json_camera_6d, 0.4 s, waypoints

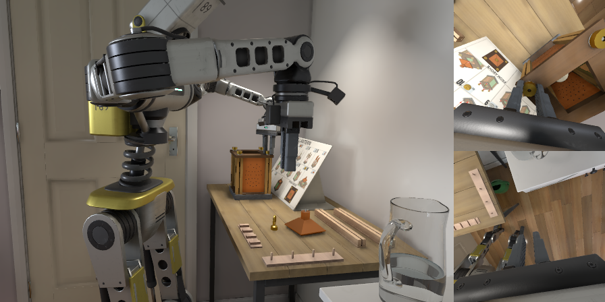R 119 25 626, -2 99 15, 13 15 -98, 16. L 184 1 1423, -2 99 14, -72 -11 69, 23. Base. Camera 1199, 2 -99 -14
{"right": {"position": [0.119, 0.025, 0.626], "rotation": [0.992, 0.001, 0.127, 0.125, 0.148, -0.981], "gripper": 0.016}, "left": {"position": [0.184, 0.001, 1.423], "rotation": [-0.694, 0.088, -0.715, -0.720, -0.112, 0.685], "gripper": 0.023}, "base": [0.000, 0.000, 0.000]}

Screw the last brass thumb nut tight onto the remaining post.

{"right": {"position": [0.119, 0.025, 0.626], "rotation": [0.992, 0.001, 0.126, 0.125, 0.148, -0.981], "gripper": 0.016}, "left": {"position": [0.184, 0.001, 1.423], "rotation": [-0.700, 0.087, -0.709, -0.714, -0.113, 0.691], "gripper": 0.033}, "base": [0.000, 0.000, 0.000]}
